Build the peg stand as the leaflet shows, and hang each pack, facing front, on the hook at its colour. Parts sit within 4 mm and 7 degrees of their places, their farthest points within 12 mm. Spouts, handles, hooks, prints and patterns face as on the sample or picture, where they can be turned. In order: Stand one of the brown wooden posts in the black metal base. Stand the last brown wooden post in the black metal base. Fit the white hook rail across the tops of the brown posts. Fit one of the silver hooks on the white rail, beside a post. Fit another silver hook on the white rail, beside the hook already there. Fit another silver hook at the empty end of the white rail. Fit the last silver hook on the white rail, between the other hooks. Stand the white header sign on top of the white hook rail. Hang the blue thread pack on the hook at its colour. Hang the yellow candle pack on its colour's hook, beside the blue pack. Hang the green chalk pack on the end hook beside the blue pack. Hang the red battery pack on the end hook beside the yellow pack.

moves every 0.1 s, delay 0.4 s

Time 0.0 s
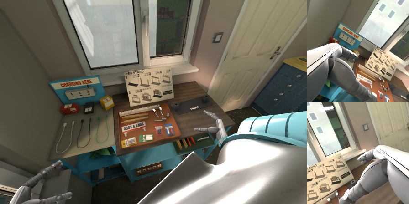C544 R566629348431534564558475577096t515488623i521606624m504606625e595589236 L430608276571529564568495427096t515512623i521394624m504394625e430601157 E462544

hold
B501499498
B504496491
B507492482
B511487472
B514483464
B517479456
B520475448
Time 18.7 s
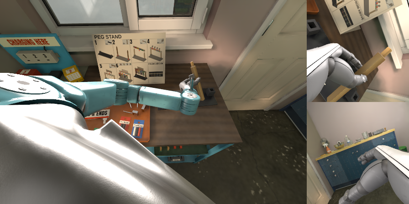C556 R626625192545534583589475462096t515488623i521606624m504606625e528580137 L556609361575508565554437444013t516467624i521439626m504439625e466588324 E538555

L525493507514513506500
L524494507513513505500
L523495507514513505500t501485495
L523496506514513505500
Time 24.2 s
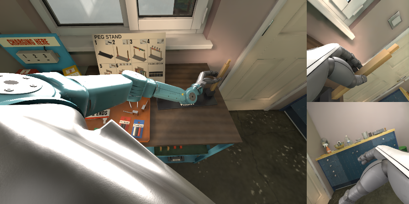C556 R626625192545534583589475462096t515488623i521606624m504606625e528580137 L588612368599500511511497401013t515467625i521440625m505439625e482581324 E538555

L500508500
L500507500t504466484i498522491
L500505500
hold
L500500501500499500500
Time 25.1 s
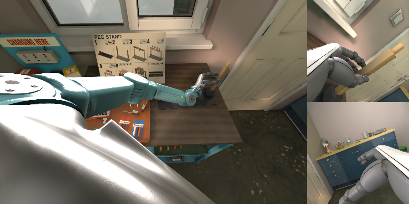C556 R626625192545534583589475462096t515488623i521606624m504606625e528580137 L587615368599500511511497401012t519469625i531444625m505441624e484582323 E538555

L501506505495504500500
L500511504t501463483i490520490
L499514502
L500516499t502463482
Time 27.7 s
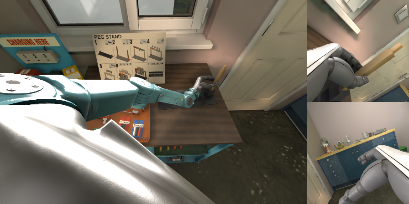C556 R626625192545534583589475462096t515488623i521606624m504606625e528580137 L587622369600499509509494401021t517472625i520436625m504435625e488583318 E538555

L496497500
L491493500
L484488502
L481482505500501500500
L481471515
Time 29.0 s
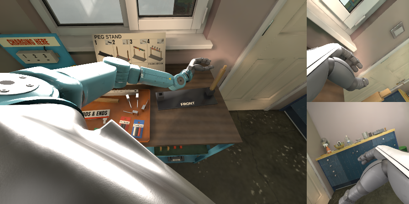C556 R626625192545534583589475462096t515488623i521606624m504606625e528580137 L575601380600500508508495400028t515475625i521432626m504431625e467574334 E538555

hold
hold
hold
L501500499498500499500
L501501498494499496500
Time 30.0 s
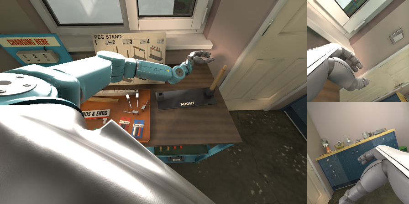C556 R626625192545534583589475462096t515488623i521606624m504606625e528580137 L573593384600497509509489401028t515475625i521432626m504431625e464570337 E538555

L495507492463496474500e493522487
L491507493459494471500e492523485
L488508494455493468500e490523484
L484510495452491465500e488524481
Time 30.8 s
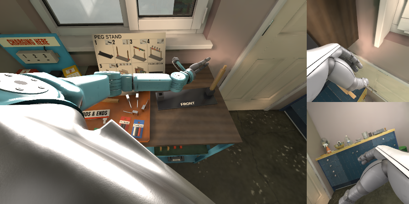C556 R626625192545534583589475462096t515488623i521606624m504606625e528580137 L567596379579459546481413453028t515475625i521432626m504431625e459583329 E538555

L459513503448482457500
L454511504450481456500
L449509504453480456500
L445506504456480456500
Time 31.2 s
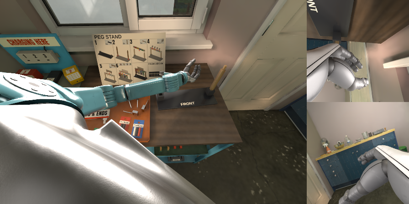C556 R626625192545534583589475462096t515488623i521606624m504606625e528580137 L556601380549470582441419506028t515475625i521432626m504431625e453593320 E538555

L442502503459480457500
L439499501462480458500e471508465
L438498497464480459500e470504463
L439497490465482460500e470501461
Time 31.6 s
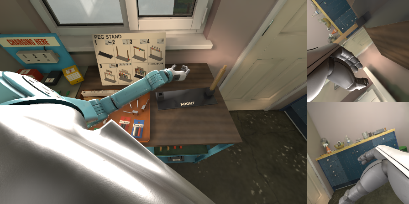C556 R626625192545534583589475462096t515488623i521606624m504606625e528580137 L534608382517524596402493520028t515475625i521432626m504431625e443601307 E538555

L443495484467484462500e471498461
L449492480470486466500e472495463
L456489480474488470500e474492466
L462487480477490473500e477491469
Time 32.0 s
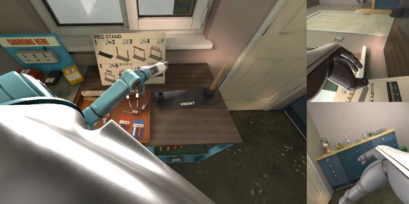C556 R626625192545534583589475462096t515488623i521606624m504606625e528580137 L508610381520563575417551480028t515475625i521432626m504431625e430604292 E538555

L467486481481492476500e480490473
L472486483484493480500e482489476
L477486486487494483500e486490481
L482488489489495487500e489491485
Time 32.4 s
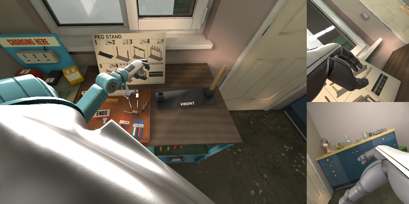C556 R626625192545534583589475462096t515488623i521606624m504606625e528580137 L491607373539575554449566445028t515475625i521432626m504431625e418602277 E538555

L487491492492497490500
L492493494495498494500
L496497497497499497500
hold
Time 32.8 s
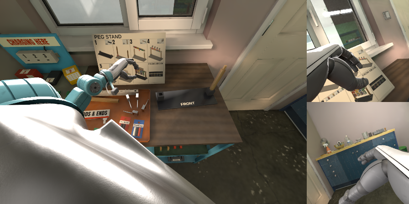C556 R626625192545534583589475462096t515488623i521606624m504606625e528579137 L478600364558571540478561424028t515475625i521432626m504431625e410597267 E538555

hold
L492505499498499502500t500501500i500499500m500499500
L482512497495498504500t500503500i500497500m500497500
L472520496492497506500
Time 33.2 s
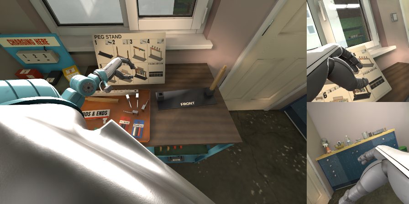C556 R626625192545534583589475462096t515488623i521606624m504606625e528580137 L475598362563569536485557419028t515475625i521432626m504431625e408596264 E538555

L467526496490496508500
L462530495489495509500
L460531493488495510500
L458530492487495511500
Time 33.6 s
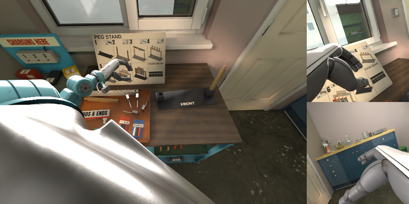C556 R626625192545534583589475462096t515488623i521606624m504606625e528580137 L470601361560573534485552416032t515476625i521430626m504429625e406594262 E538555

L457528493487495512500
L456527493487495513500
L456527492486495513500
L458526493487495513500
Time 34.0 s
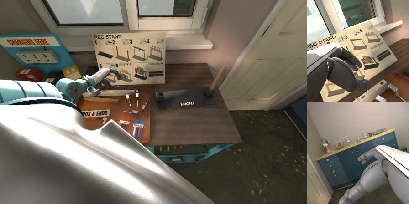C556 R626625192545534583589475462096t515488623i521606624m504606625e528580137 L454614359547585525485536408034t515478625i521429626m504428625e400588258 E538555

L462526494488495512500
L472525495491496509500
L481523496493497507500
L490515498496499504500
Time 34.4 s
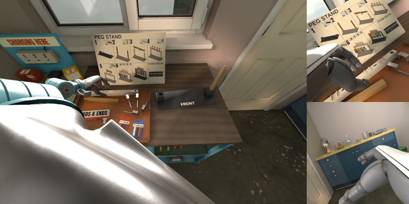C556 R626625192545534583589475462096t515488623i521606624m504606625e528580137 L435625355530595510487515402034t515478625i521429626m504428625e394581258 E538555

hold
hold
hold
L502506499
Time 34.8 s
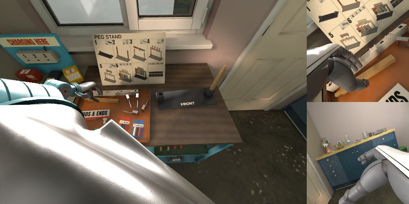C556 R626625192545534583589475462096t515488623i521606624m504606625e528580137 L424636353518598499491501400034t515478625i521429626m504428625e393579259 E538555

L502512498501500500500
L501514498
L501511499
L500506499
L499503497
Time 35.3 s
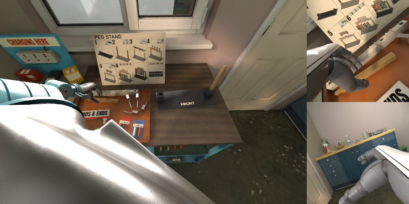C556 R626625192545534583589475462096t515488623i521606624m504606625e528580137 L424637352517598499491500400034t515478625i521429626m504428625e393580260 E538555

L499502492
L499502488m500500501
L499502487
L499502488
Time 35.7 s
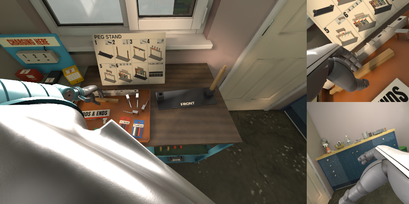C556 R626625192545534583589475462096t515488623i521606624m504606625e528580137 L424641352517598500491502400034t515478625i521429626m504429625e394581259 E538555

L499500493
L499497499
L499494509
L500493516499500500500
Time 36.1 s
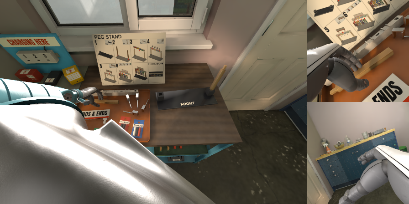C556 R626625192545534583589475462096t515488623i521606624m504606625e528580137 L424641349517599501491502400034t515478624i521429626m504428625e394581256 E538555

L501496513
L500498506
hold
hold
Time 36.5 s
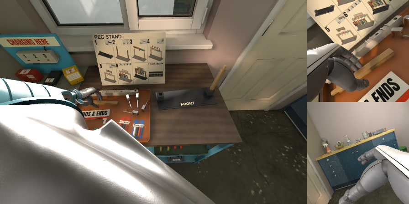C556 R626625192545534583589475462096t515488623i521606624m504606625e528580137 L423640348517598500491502400034t515478624i521429626m504428626e394580255 E538555

hold
L501507499500498500500
L501513499501497500500
L501514500
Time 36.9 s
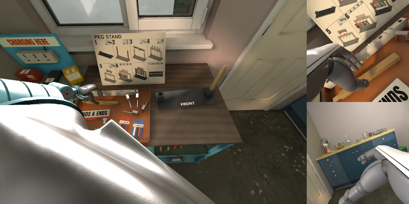C556 R626625192545534583589475462096t515488623i521606624m504606625e528580137 L423638352517599499491501400034t515478624i521429626m504428626e393580259 E538555

L501512501t500497500i500504500m500503500
L501510500i500503500m500501500
L500506500t500492499i500506499m500503499
L500503500t500499500i500502500m500501500
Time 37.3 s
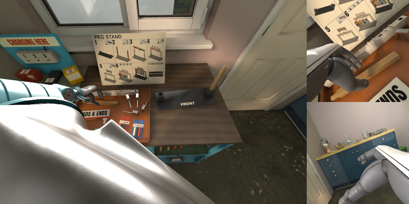C556 R626625192545534583589475462096t515488623i521606624m504606625e528580137 L424641351517598500493501400034t515478624i521429626m504428626e395582258 E538555

L500501500t500494499i500505499m500503499
Lt501490497i500507498m500505499
Li500507498
Lt501490497i500507498m500505499
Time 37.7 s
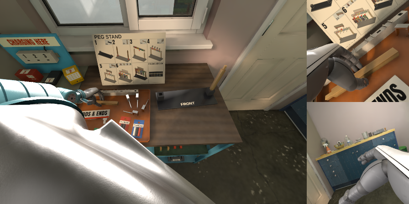C556 R626625192545534583589475462096t515488623i521606624m504606625e528580137 L424645351517599500494502400028t515474624i521433625m504430625e396583258 E538555

Lt501491498i500507498
L500498500i500508498m500503499
L500496500t501491498i500508498
L500491500t501490497i499509497m500503499
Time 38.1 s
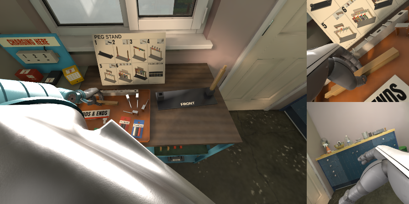C556 R626625192545534583589475462096t515488623i521606624m504606625e528580137 L424645351517599500494502400016t516467623i521438624m504435624e396584258 E538555

L500486500t501489497i499509498
L500479500
L500476499
L500483500i500510497m500504500
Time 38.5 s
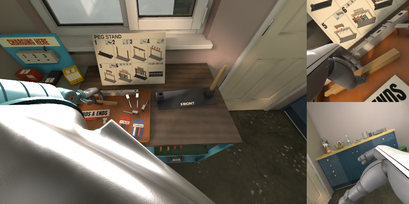C556 R626625192545534583589475462096t515488623i521606624m504606625e528580137 L424645351517599500493502400014t516467623i521438624m504436624e396583258 E538555

hold
hold
L500500500t502487496
hold
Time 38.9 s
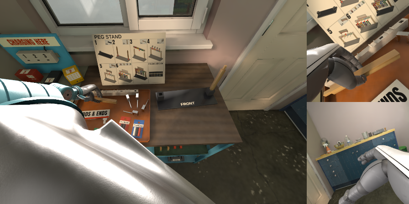C556 R626625192545534583589475462096t515488623i521606624m504606625e528580137 L424637351517599500494502400014t515466623i521439625m504437624e394581258 E538555

L504495500502502502500
L511487500507505505500
L519483501511508508500
L524485501513510510500
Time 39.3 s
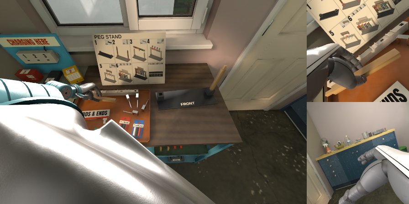C556 R626625192545534583589475462096t515488623i521606624m504606625e528580137 L424635351517599500494502400014t515467623i521439625m504437625e394580258 E538555

L527489502514511510500
L529491502514511510500
L530492502513511510500
L530493502513511510500
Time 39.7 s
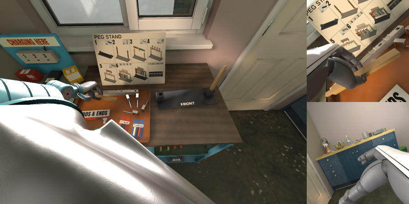C556 R626625192545534583589475462096t515488623i521606624m504606625e528580137 L428631352511599508487509401014t516467623i521439625m504437625e395581256 E538555

L530494502513512510500
L531495502513512510500
L532495502513512510500
L533494502513511510500
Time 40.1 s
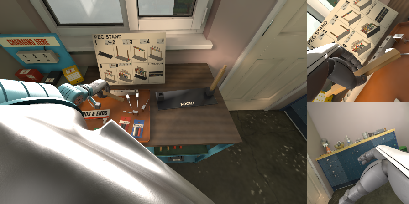C556 R626625192545534583589475462096t515488623i521606624m504606625e528580137 L439627353499596527469525408014t516467623i521439625m504437625e400586253 E538555

L534493502513511511500
L535493502513511511500
L536492502512511512500
L537491502512510512500m500504498
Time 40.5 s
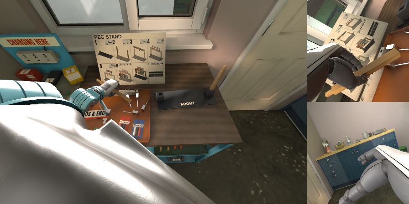C556 R626625192545534583589475462096t515488623i521606624m504606625e528580137 L451624355491589545450535421014t516467623i521439625m504437625e405591253 E538555

L537490502512510512500
L538489501512510513500
L538488500512509513500
L538488500512509513500
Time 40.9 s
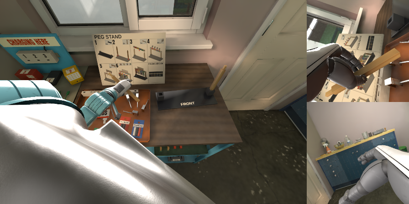C556 R626625192545534583589475462096t515488623i521606624m504606625e528580137 L466621356486577562433539437014t516467623i521439625m504438625e412597254 E538555

L537489500512509513500
L536489499513509513500
L535489499513508513500
L534490499513508513500
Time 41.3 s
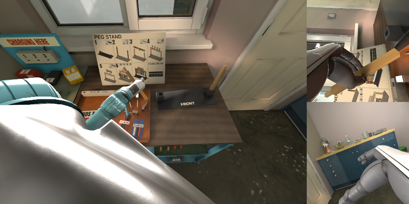C556 R626625192545534583589475462096t515488623i521606624m504606625e528580137 L482616357482561577418534454013t516467623i521439625m504438625e420603258 E538555

L532493499512509513500
L530496499512509513500
L526501499512509511500
L519507499510507509500
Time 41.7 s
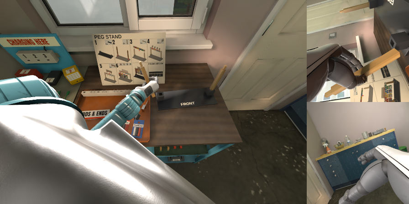C556 R626625192545534583589475462096t515488623i521606624m504606625e528580137 L495611357482545588409526468013t516467623i521439625m504438625e428607263 E538555

L511509499506505506500
L504505499503503503500
hold
hold
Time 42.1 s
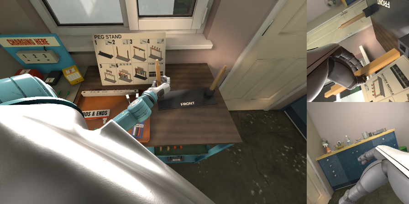C556 R626625192545534583589475462096t515488623i521606624m504606625e528580137 L510608357488523597402511485013t516467623i521439625m504438625e433609268 E538555

hold
L499501502498503501500
L498503503497505502500
L498504502498504502500
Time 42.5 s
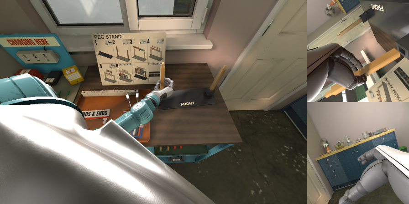C556 R626625192545534583589475462096t515488623i521606624m504606625e528580137 L512610357491516598401506490013t516467623i521439625m504438625e433609269 E538555

L499504500
L501504499
L500505500
L500506501
